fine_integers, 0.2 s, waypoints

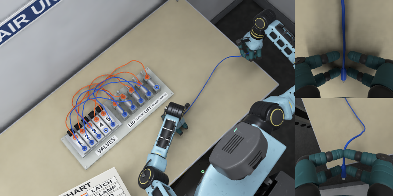R 284 -513 190, -3 31 -95, 88 -45 -17, 0, tips 19 -6 108, 19 6 108, -19 11 108, -19 -12 108. L 369 -117 -8, 0 -2 -100, -99 13 0, 12, tips 19 14 109, 19 -14 109, -19 -14 108, -19 13 108. Base. Camera 124 274 1703, 24 -23 -94, -78 -62 -4
28443,-51281,18982,-24519,-14547,-1985,0,1858,-590,10850,1857,597,10838,-1857,1077,10788,-1857,-1191,10819,36943,-11742,-829,20696,-23468,239,1202,1861,1389,10850,1857,-1434,10850,-1857,-1390,10797,-1857,1332,10786,0,0,0

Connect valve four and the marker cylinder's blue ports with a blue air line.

28456,-51295,18991,-24518,-14547,-1988,0,1859,-386,10711,1857,177,10556,-1857,652,10557,-1857,-820,10564,36715,-11702,-1309,20685,-23400,227,758,1861,989,10950,1857,-1034,10950,-1857,-990,10997,-1857,1032,10986,-4,12,1
